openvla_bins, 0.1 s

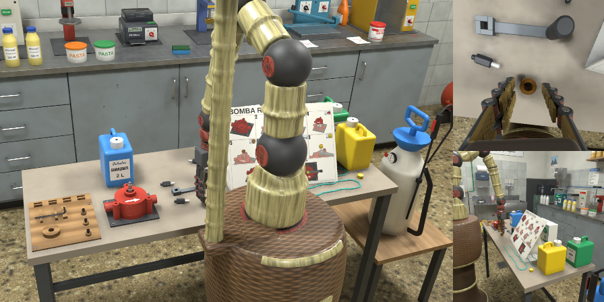R -62 140 1696, -6 87 50, 85 -22 48, 46. Base. Camera 1012, 6 -87 -50

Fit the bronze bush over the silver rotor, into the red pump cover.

128 131 129 128 128 127 88 128 128 128
